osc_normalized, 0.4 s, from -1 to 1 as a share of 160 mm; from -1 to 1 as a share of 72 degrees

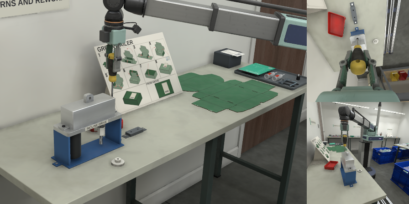R 616 -627 1075, 0 0 -100, 15 99 0, 31. Camera 1678 520 1581, -69 -62 -38, -68 73 5

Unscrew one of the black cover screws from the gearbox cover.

[-0.008, -0.011, 0.001, -0.002, 0.000, 0.669, 0.43]
